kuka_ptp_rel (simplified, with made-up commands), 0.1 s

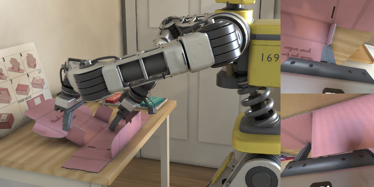R joints 85 29 -123 111 32 -64 107, 459 -108 18, 57 1 -82, -1 100 0, 110. L joints 73 23 -84 78 63 -78 57, 554 104 68, 25 1 -97, -2 100 1, 0. Torso joints 384. Base. Camera -73 1049 510, 34 -90 -29, -94 -35 -3

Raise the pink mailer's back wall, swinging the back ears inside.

R: GRIP(110.0)
L: PTP_REL {A1 -0.14, A2 1.95, A3 -0.53, A4 5.97, A5 -3.01, A6 -0.86, A7 4.21}
L: GRIP(0.3)
